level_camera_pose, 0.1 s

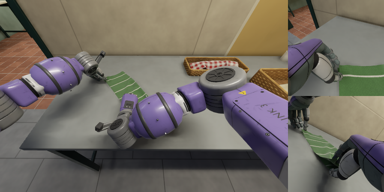R -77 430 321, -8 87 49, 13 -48 87, 22, tips 15 28 124, 21 65 125, 4 66 125, -12 66 121. L -248 429 527, 33 90 30, 81 -10 -58, 22, tips 15 -28 125, 21 -66 126, 4 -65 125, -13 -66 122. Base. Head 0 49. Camera 463, 0 75 66, 100 0 0
R481608330492587549513452587022t500500500i500500500m500500500r500500500 L438607382533590530581490442022t500500500i500500500m500500500r500500500 B500500500 E500500

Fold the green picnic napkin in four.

R480607328492587549513452587023 L436607381533590530581490442023m500499501
